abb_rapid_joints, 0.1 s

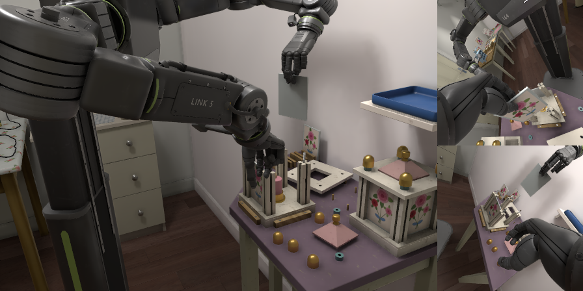R joints 98 81 -122 131 87 -35 -21, 367 -219 220, 0 0 -100, 43 90 0, 33, tips 13 16 105, 20 62 105, 5 62 105, -8 34 56, -17 33 50. L joints 101 34 -104 89 136 -77 -85, 466 83 340, 0 1 -100, 65 76 1, 0, tips 12 -33 105, 21 -45 106, 5 -46 106, -8 -35 50, -18 -33 46. Torso joints 846. Base. Camera 352 -877 555, -8 92 -37, 100 6 -6
T_ROB_R: MoveAbsJ [97.9,80.9,-122.5,130.7,87.4,-34.9,-21.1], vmax, fine, tool0;
T_ROB_R: g_MoveTo 32.8;
T_ROB_R: Set_thumb [12.6,16.3,104.6];
T_ROB_R: Set_index [20.0,61.8,105.5];
T_ROB_R: Set_middle [5.3,61.6,104.9];
T_ROB_R: Set_ring [-8.0,34.1,55.8];
T_ROB_R: Set_little [-17.5,33.2,50.1];
T_ROB_L: MoveAbsJ [101.0,34.4,-104.0,88.5,136.0,-76.9,-84.5], vmax, fine, tool0;
T_ROB_L: g_MoveTo 0.0;
T_ROB_L: Set_thumb [12.5,-32.8,105.1];
T_ROB_L: Set_index [20.9,-45.1,105.6];
T_ROB_L: Set_middle [5.3,-45.6,105.5];
T_ROB_L: Set_ring [-7.9,-34.6,50.4];
T_ROB_L: Set_little [-17.8,-33.3,46.0];
Set_torso [846.5];
Set_base [0.0,0.0,0.0];

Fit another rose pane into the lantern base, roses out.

T_ROB_R: MoveAbsJ [97.8,80.9,-122.5,130.7,87.4,-34.7,-21.2], vmax, fine, tool0;
T_ROB_R: g_MoveTo 32.5;
T_ROB_R: Set_thumb [12.6,16.4,104.6];
T_ROB_R: Set_index [20.0,61.6,105.4];
T_ROB_R: Set_middle [5.3,61.5,104.9];
T_ROB_R: Set_little [-17.3,33.2,50.2];
T_ROB_L: MoveAbsJ [104.2,27.5,-108.6,83.6,141.0,-81.7,-95.5], vmax, fine, tool0;
T_ROB_L: Set_thumb [13.0,-41.9,102.2];
T_ROB_L: Set_index [19.7,-40.7,104.0];
T_ROB_L: Set_middle [4.7,-41.0,103.2];
T_ROB_L: Set_ring [-7.9,-34.7,50.1];
T_ROB_L: Set_little [-17.6,-33.3,46.0];
Set_base [0.1,0.1,0.0];
